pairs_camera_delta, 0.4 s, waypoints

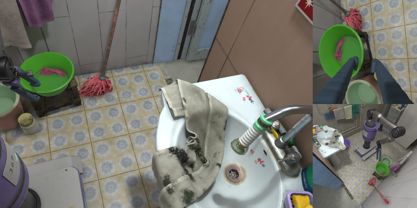R -633 -70 1357, -13 16 98, 3 99 -15, 48. Camera 1580, 10 -54 -83

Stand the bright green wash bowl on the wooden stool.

position x=+5 y=+2 z=-35 rotation rx=-1.9 ry=+0.0 rz=-0.2
